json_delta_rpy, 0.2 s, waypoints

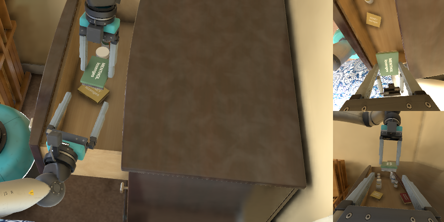R 398 -83 272, 17 98 0, 98 -17 -2, 80. L 414 0 301, -5 -26 -97, 98 -18 0, 57. Camera 555 -644 1112, 3 56 -83, 99 7 9

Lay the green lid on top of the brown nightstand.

{"right": {"position": {"x": 2.8, "y": 11.4, "z": 3.0}, "grip": 0.93}, "left": {"position": {"x": 0.1, "y": 0.0, "z": 0.1}, "grip": 0.59}}
